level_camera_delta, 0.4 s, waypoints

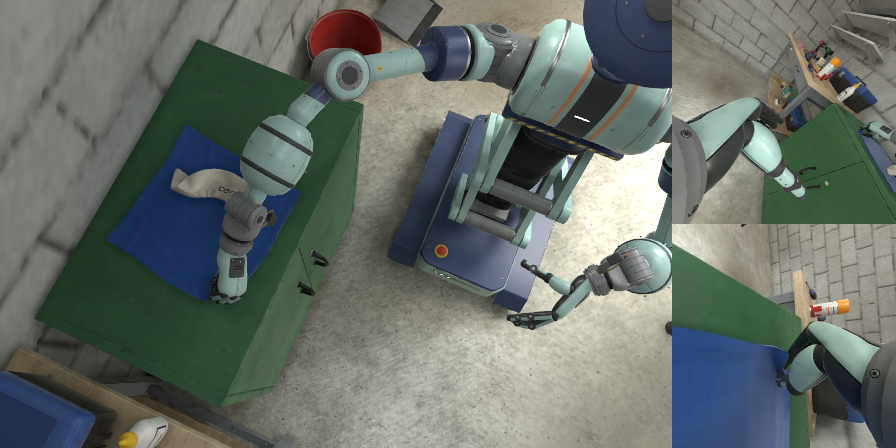R -261 1146 168, -62 76 -18, 25 -3 -97, 0, tips 14 37 122, 16 57 123, 6 43 67, -10 40 59. L 381 1132 165, -88 36 32, 26 -19 95, 96, tips 15 12 123, 21 -106 124, 4 -106 125, -13 -107 122. Camera 2058, -1 96 27, 100 1 0

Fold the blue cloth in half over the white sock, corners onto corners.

R498502507500500500500t502505499i501495499m500501497r500502497 L500500500500500500500
